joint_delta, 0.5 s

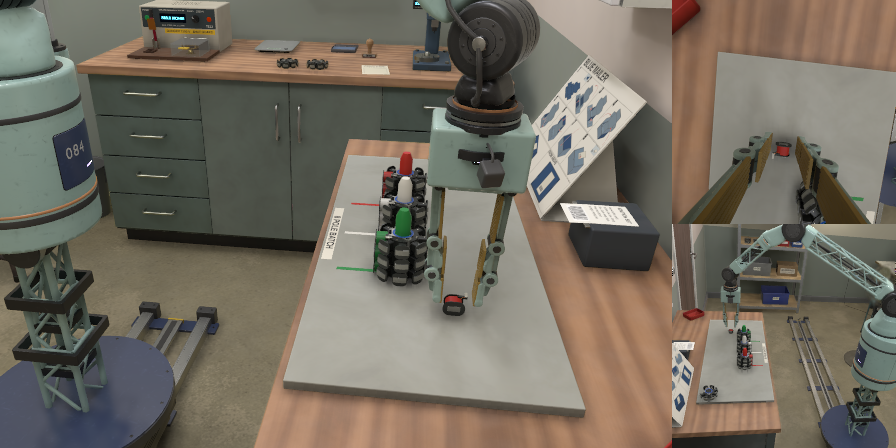R joints 23 60 76 1 45 68, 898 -362 928, -1 2 -100, -100 3 1, 43. Torso joints 262. Base. Camera 807 -1071 1384, -10 88 -46, 99 12 1

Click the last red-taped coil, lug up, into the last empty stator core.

R499502508492482505500
